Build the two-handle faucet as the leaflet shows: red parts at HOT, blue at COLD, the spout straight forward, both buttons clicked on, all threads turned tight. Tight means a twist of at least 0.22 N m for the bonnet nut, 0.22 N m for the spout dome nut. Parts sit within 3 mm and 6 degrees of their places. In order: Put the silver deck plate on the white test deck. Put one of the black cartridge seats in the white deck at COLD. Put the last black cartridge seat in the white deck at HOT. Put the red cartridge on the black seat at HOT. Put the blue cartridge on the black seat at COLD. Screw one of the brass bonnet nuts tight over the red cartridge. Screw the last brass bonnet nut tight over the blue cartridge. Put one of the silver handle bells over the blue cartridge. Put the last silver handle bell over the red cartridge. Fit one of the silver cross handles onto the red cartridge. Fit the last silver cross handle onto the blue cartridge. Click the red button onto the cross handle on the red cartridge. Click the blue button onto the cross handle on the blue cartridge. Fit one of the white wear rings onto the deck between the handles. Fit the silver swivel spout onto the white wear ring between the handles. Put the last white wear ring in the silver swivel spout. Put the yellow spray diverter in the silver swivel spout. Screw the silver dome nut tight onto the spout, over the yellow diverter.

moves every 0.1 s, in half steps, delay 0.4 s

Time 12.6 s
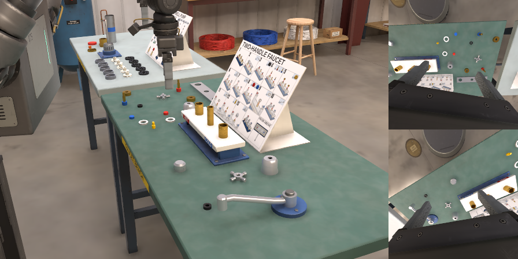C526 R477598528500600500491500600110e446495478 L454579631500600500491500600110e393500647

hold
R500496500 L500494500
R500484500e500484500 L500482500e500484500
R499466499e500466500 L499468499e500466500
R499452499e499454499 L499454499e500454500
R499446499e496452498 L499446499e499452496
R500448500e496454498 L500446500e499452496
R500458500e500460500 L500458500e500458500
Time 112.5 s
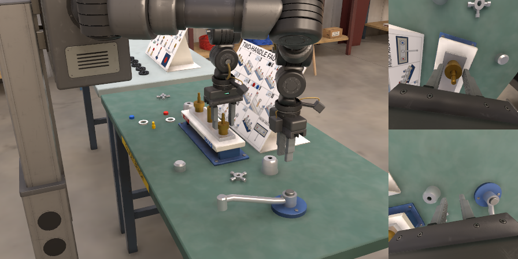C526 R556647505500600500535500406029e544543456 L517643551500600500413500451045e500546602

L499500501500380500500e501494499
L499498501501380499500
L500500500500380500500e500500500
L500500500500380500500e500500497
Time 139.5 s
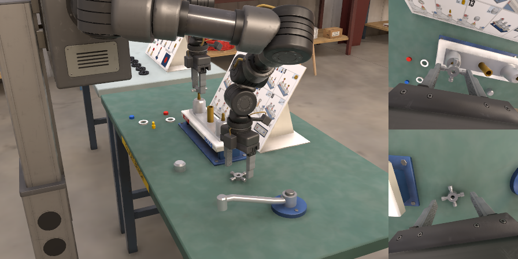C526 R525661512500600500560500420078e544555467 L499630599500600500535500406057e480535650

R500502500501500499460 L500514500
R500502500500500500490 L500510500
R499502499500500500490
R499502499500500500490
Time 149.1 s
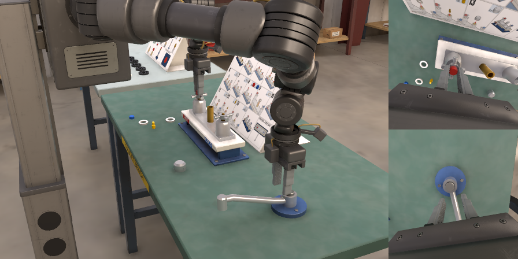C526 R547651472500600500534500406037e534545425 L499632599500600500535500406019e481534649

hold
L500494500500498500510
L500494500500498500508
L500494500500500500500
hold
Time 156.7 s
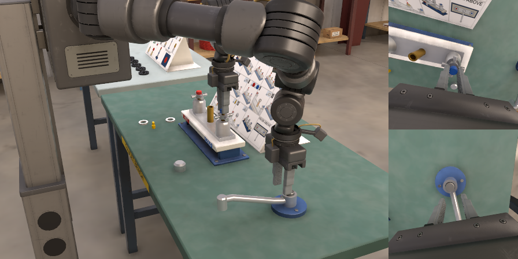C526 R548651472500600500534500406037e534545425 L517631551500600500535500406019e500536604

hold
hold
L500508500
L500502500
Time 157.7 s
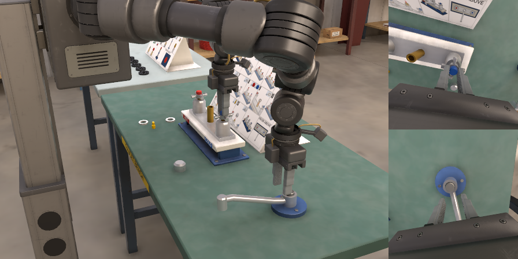C526 R548651472500600500534500406037e534545425 L517632551500600500535500406019e500537603

hold
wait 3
L499498501
hold
L498492504
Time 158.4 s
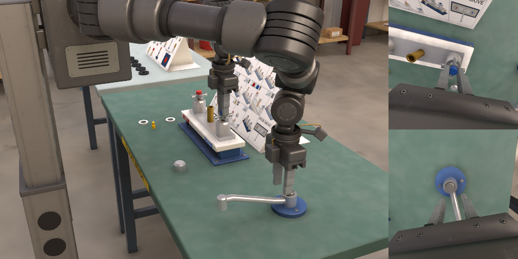C526 R548651472500600500534500406037e534545424 L517632551500600500535500406019e500537603

L495476507
L483466523500500500529
L465468551
L450476575e479476581
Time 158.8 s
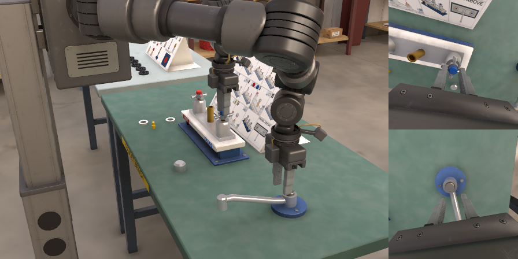C526 R548651472500600500534500406037e534545425 L517632551500600500535500406027e500537603

L437486595e471480591
L431492603
L431498603
L430504601
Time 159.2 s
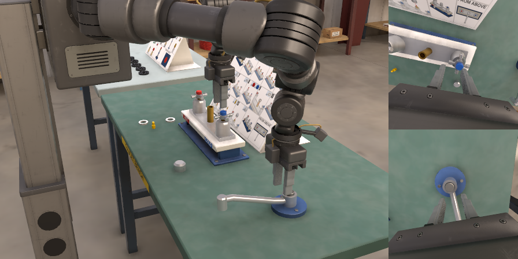C526 R548651472500600500534500406037e534545425 L513626557500600500535500406044e499532610

L430504601
L433510601
L434522600e429514591
L434538597e423526588
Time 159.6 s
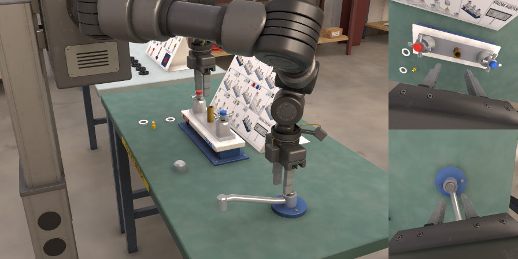C526 R548651472500600500534500406037e534545425 L500624577501600500535500406056e491529632

L439552590e423542578
L448570580
L457588563
L471598545
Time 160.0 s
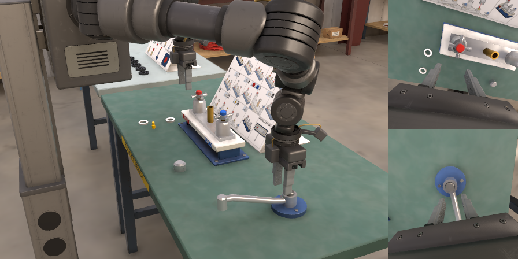C526 R548651472500600500534500406037e534545424 L485626599500600500535500406056e477532653

L482598527
L491584514
L497560506e495540494
L500534500
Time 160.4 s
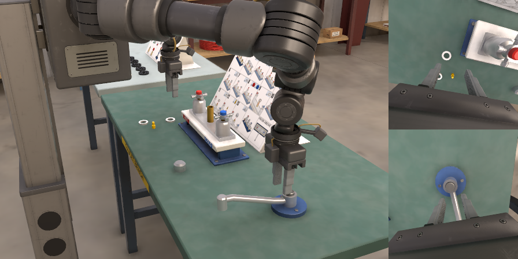C526 R547651472500600500534500406037e534545425 L474641616500600500535500406056e461544668

hold
L500502500
hold
hold
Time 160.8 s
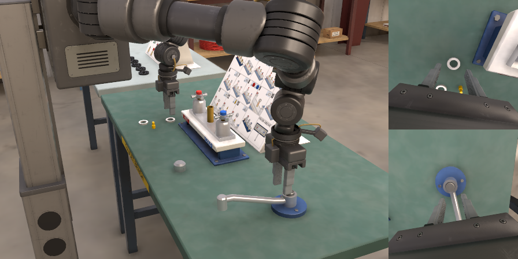C526 R548651472500600500534500406037e534545425 L471659620499600500535500406056e456557670

L500514500
L501528499
L500530500
L500522500
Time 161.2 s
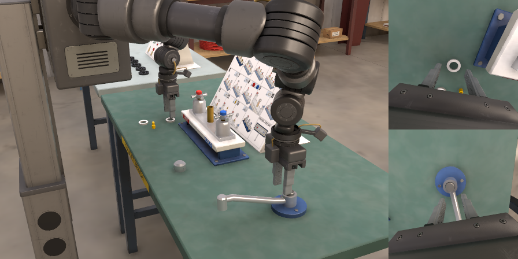C526 R548651472500600500534500406037e534545425 L472660620500600500535500406056e456558670

L500512500
hold
hold
L499500499500500500460
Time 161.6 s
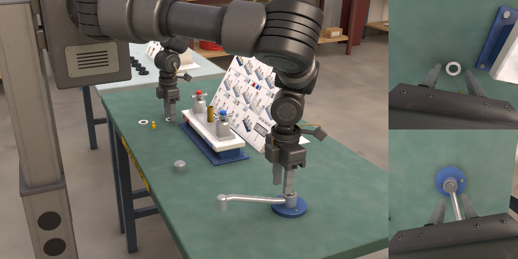C526 R548651472500600500534500406037e534545425 L472665620500600500535500406056e455561669

L500500500500500500460
L500500500500500500460
hold
L500500500500500500460
L500500500500500500490
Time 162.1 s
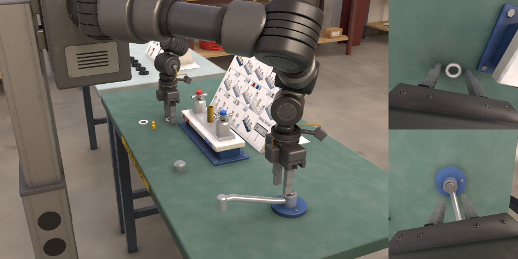C526 R548651472500600500534500406037e534545425 L472666620500600500535500406056e455562669

L500500500500500500490
L500500500500500500490
hold
hold
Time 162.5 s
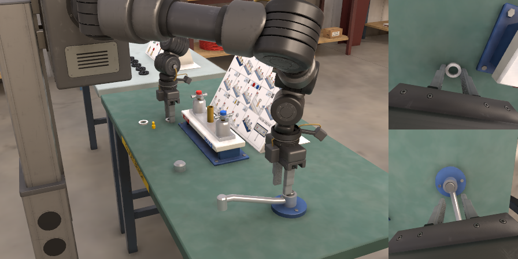C526 R548651472500600500534500406037e534545425 L472667620500600500535500406035e455562669

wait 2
L500478500
L500452497
L505424493
L508408488
L517400480e533424489
L524402470e543420479
L533408459e553424466
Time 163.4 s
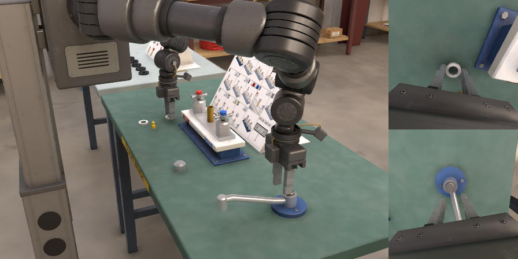C526 R548651472500600500534500406037e534545425 L472662620500600500535500406035e456559669

L541418450e559430452
L551430437
L556444431
L559456425
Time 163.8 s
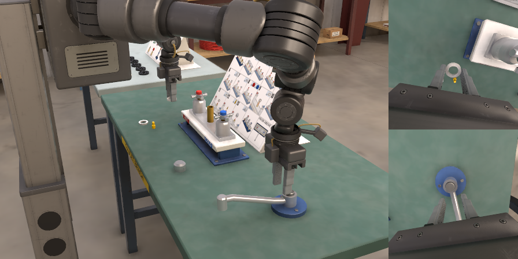C526 R547651472500600500534500406037e534545425 L475641616501600500535500406035e461544668

L563468421
L565480420
L566492421
L565510422e549506417
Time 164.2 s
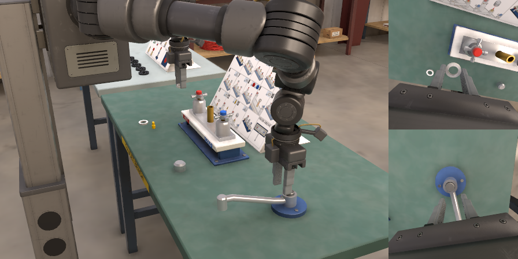C526 R548651472500600500534500406037e534545425 L485626603500600500535500406035e474531656

L556530431
L538546452
L520554477
L507546493
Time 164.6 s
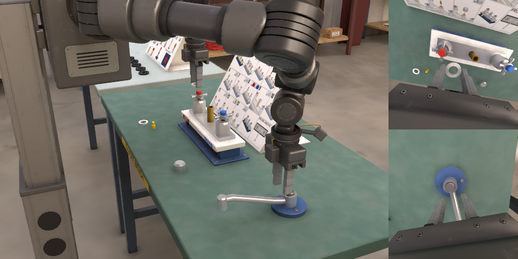C526 R548651472500600500534500406037e534545425 L499621586499600501535501406035e486528640

L501530499
L499514501
hold
hold
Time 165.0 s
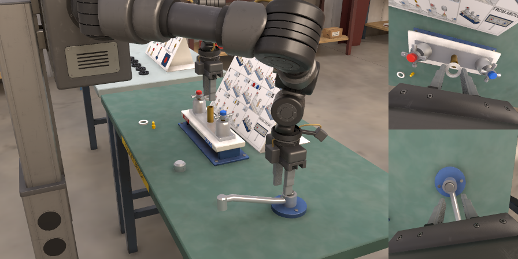C526 R548651472500600500534500406037e534545425 L508630575499600501535501406035e493535628

L500500500
hold
L499504501
L500508500
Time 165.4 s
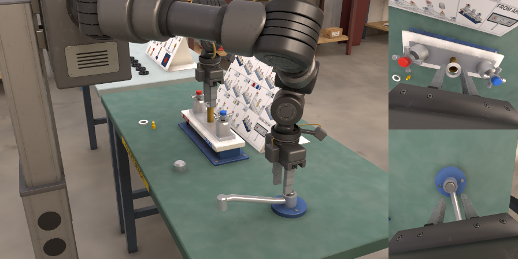C526 R548651472500600500534500406037e534545425 L508634575500600500535500406035e494538627

L500510500
L500512500
hold
L500502500
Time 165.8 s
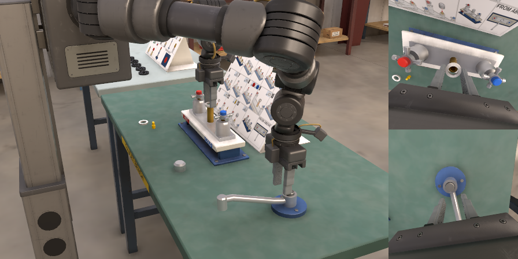C526 R548651472500600500534500406037e534545425 L508634575500600500535500406035e494538627

hold
hold
R499516501500498500500 L500514500
R500532503 L500530500
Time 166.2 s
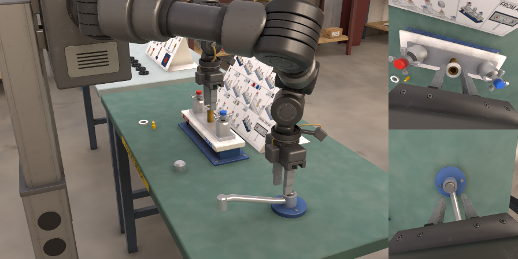C526 R548651472500600500534500406037e534545425 L508637575500600500535500406035e494540627

R500542503500498500500 L500536500
R501540501 L500534500
R499534501 L499534501
R499524499500500500463 L500530500
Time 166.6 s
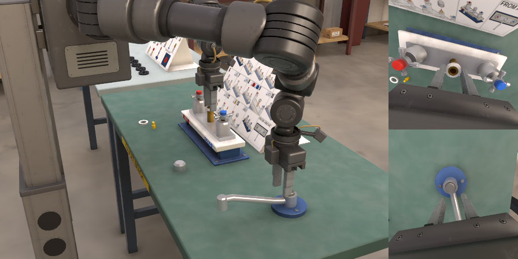C526 R547653472500600500534500406037e534546425 L508639575500600500535500406035e494541627

R499512499 L500522500
R500504500 L500512500
L499504501
hold
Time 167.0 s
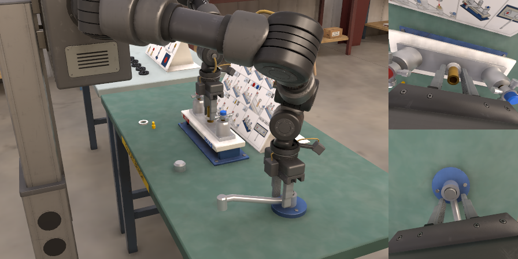C526 R548660473500600500535500406037e535551427 L508645575500600500535500406035e494547626

hold
hold
hold
hold
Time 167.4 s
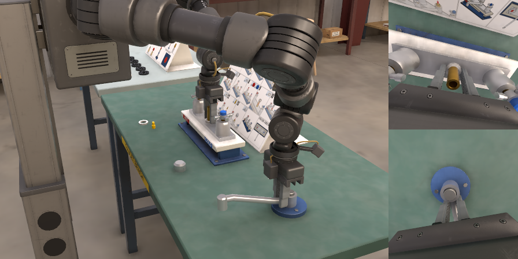C526 R547662472500600500535500406016e535552428 L508648575500600500535500406035e494549626

L500500500500500500510
L500500500500500500508
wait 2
R501492501 L500490500
R501476501 L500470500
R503460500 L501448501e503456503
R501454501 L500436500e501444504
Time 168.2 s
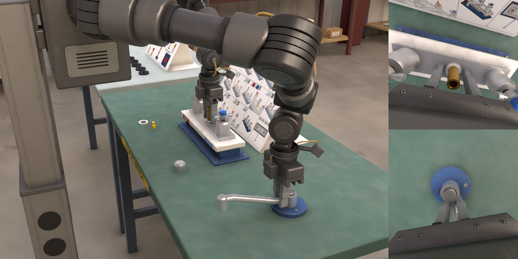C526 R547662472500600500535500406016e535552428 L508648575500600500535500406043e494549626

R501446501 L493428504
R500438506 L482426510
R495430515 L459442526500500500513
R486420532 L431466546
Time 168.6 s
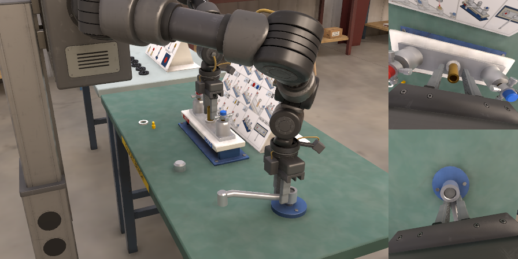C526 R547658472499600500535500406016e535550426 L508643575500600500535500406043e494544627

R478420550 L409492561
R470430565e522452548 L397518569
R465446575 L397534569
R463456582 L399544567
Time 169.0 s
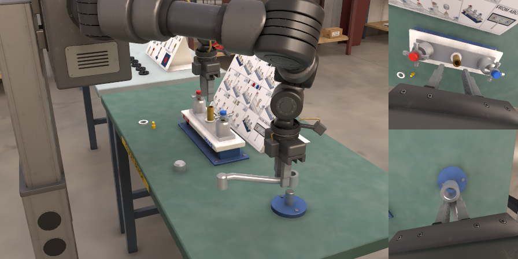C526 R547646474500600501535500406016e534543424 L504628578500600500535500406043e492533631

R462468580500498503500 L402548565
R462474583 L401552563e442556561
R459480586 L402556562
R459484589499500501500 L406560561
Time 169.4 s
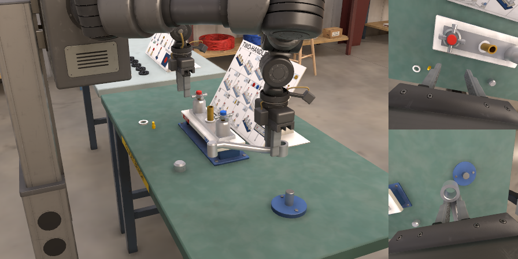C526 R541631486501600500535500406016e538534432 L483630591501600500535500406056e483536646

R457486590e512488603 L414566557
R457490590e506488602 L427574547
R459492589e501494599 L450568534
R460494587500498503500e495498599 L474554519
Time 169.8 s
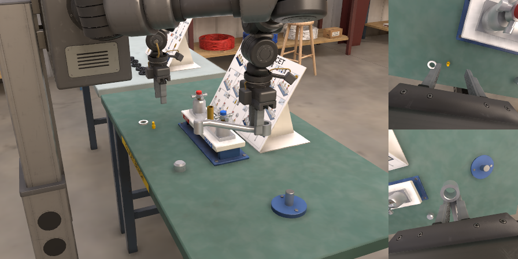C526 R533625504500600500535500406016e543531450 L463641605500600500535500406056e470548660

R460494584e490498596 L491534505
R462494586e484494595
R460494584e474478599
R459492589e468476599 L500498500
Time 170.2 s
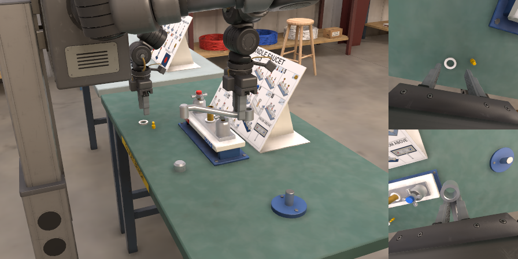C526 R525623523500600500535500406016e545529472 L447656615500600500535500406056e450563672

R459492589e469488588
R460494587e468502581
R459502586500500503500e462510583
R462514583e459518580
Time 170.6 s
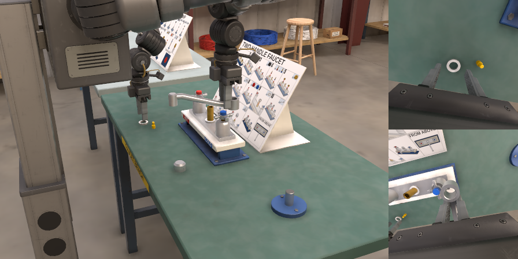C526 R516622542499600499536500407016e541527493 L446660616500600500535500406056e446566673

R467528571e461528570
R476540551e472534550
R486542529
R495536510
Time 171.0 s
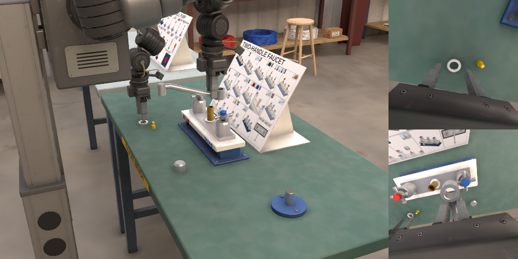C526 R508622561498600499536500407016e534526512 L446660616500600500535500406056e445566673

R500520500
R500508497
hold
hold
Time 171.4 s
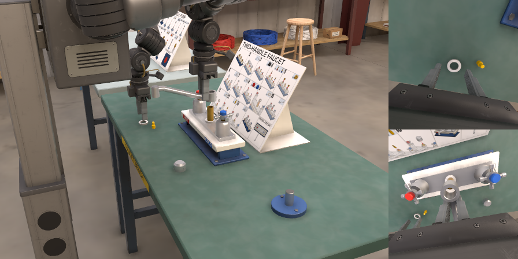C526 R502629573498600499536500407016e527533524 L446660616500600500535500406056e445566673

hold
R500500500
R499502499
R499504499
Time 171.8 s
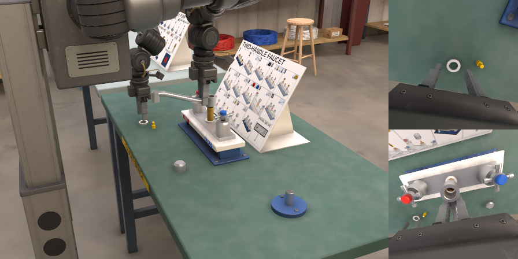C526 R502632573498600499536500407016e527535525 L446660616500600500535500406056e445566673

R499504499
R499508499500500503500
R499510499
R500506500
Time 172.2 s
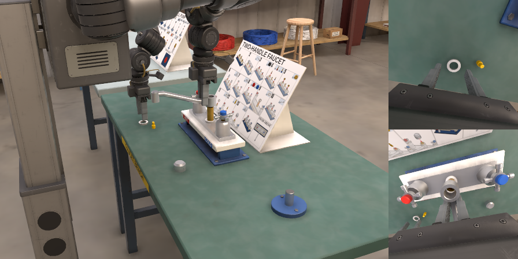C526 R502632573498600499536500407016e527535525 L446660616500600500535500406056e445566673

hold
hold
R500512500 L501514499
R500526500 L501528499
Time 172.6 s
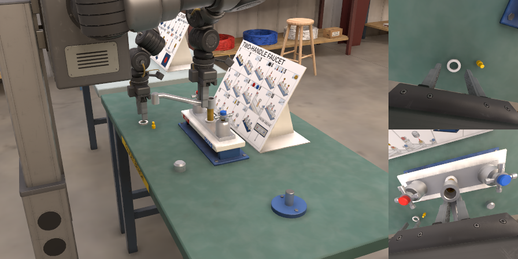C526 R502634573497600499536500407016e527537524 L446660616500600500535500406056e445566673

R500532500 L500530500
R500530500 L500524500500500500460
R500528500 L499514499500500500460
R500526500 L500504497500500500460
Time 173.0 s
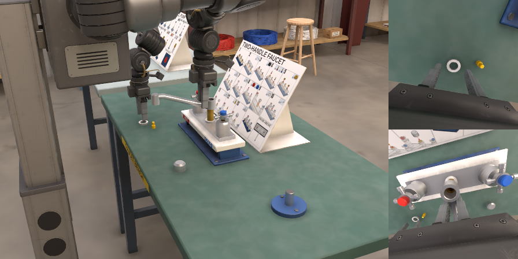C526 R502635573497600499536500407016e527538525 L446661616500600500535500406056e445567673

R500520500
R500510500 L500500500500500500460
hold
R500500500
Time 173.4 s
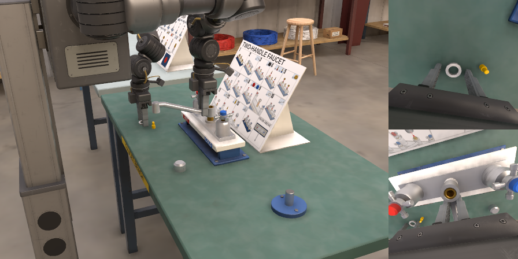C526 R502642573497600499536500407016e527543525 L446666616500600500535500406055e443570673

hold
hold
hold
hold
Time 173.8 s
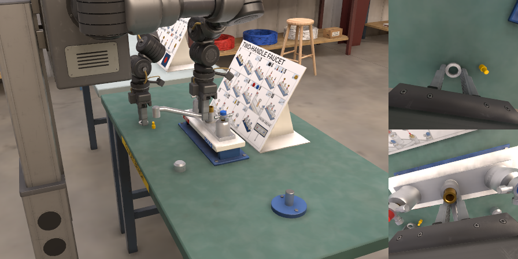C526 R502645573497600499536500407016e526545526 L446667616500600500535500406035e443570673

R500500500500500500510
R500500500500500500508
hold
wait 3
R500488500
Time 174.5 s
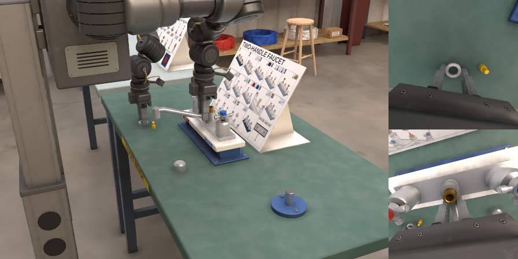C526 R502645573497600499536500407024e526545526 L446667616500600500535500406035e443570673

R500466500
R500446497 L503488497
R499434493 L509468495
R493440477e511450482 L523444484
R486456448499500499500 L547426468
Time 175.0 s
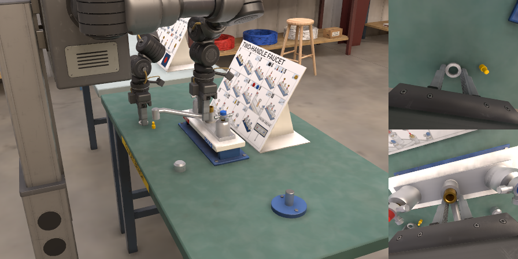C526 R502644573497600499536500407024e526545526 L446667616500600500535500406035e443570673

R478480420 L569418454e620428442
R476502403 L584420443
R473520395501500499500 L591426439
R471530397 L592432438
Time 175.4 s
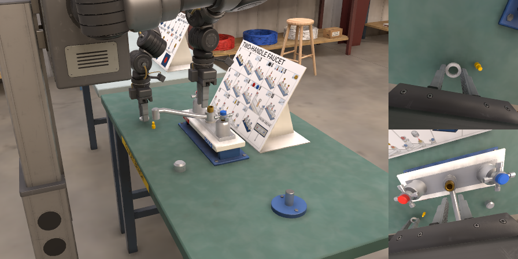C526 R501632571497600499536501407024e528535523 L449660614501600500535499406035e448566671

R470534401 L592438441
R468534402 L592440441
R471536402499500499500e513536472 L595446438e549432434
R474540405 L600450434e546424426
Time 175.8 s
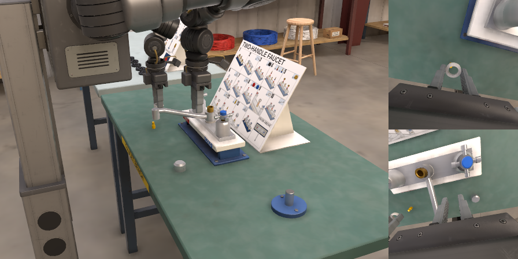C526 R496631552499600500536501407024e534535513 L465643603500600500535500406035e472551658

R478540422 L600464434e540444426
R487536453 L594484437e536478430
R494526478 L575508451
R497514494499498499500 L550532471
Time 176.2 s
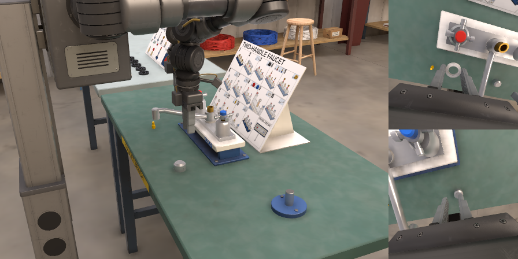C526 R490639531499600500536500407024e538543505 L485631590500600500535500406035e484536644

R499504501 L525544488
R498498504500500500500 L509536498
R499498501 L500522500
L499510499
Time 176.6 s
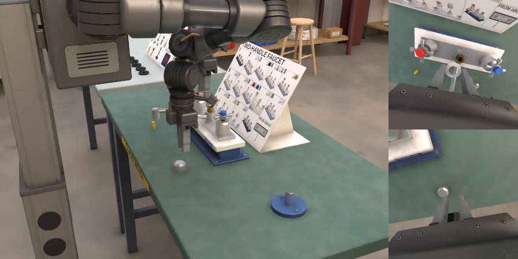C526 R487646519499600500536500407024e539551501 L505627577499600501535501406035e492529629

hold
hold
hold
L499504501
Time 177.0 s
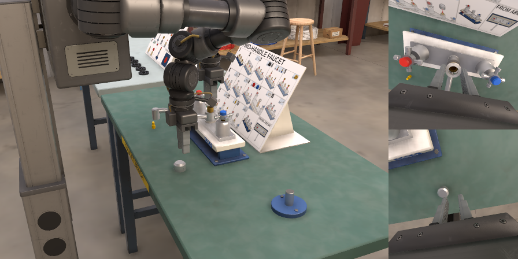C526 R486647520500600500536500407024e539552501 L508634575500600500535500406035e494535626

L500506500
L500510500
L500512500
L500508500
